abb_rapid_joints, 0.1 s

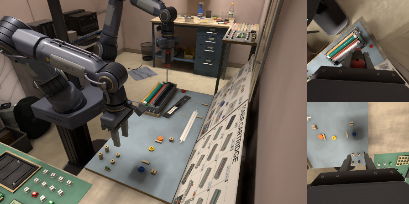R joints 28 29 28 82 -35 74 7, 504 -338 167, 0 0 -100, 1 -100 0, 40. L joints -22 17 -18 94 -15 72 148, 445 228 225, 0 -1 -100, 67 74 0, 33. Torso joints 517. Base. Camera 818 -738 636, -36 75 -55, 91 42 -2
T_ROB_R: MoveAbsJ [28.1,29.2,28.0,82.1,-35.0,73.7,6.9], vmax, fine, tool0;
T_ROB_R: g_MoveTo 40.3;
T_ROB_L: MoveAbsJ [-21.9,16.5,-18.1,94.4,-15.3,71.7,147.6], vmax, fine, tool0;
T_ROB_L: g_MoveTo 32.7;
Set_torso [517.2];
Set_base [0.0,0.0,0.0];

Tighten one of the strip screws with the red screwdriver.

T_ROB_R: MoveAbsJ [28.0,29.3,28.0,81.9,-35.0,73.8,7.0], vmax, fine, tool0;
T_ROB_L: MoveAbsJ [-21.7,17.0,-18.3,94.9,-15.4,70.8,147.7], vmax, fine, tool0;
T_ROB_L: g_MoveTo 0.0;
Set_base [0.0,-0.1,0.0];
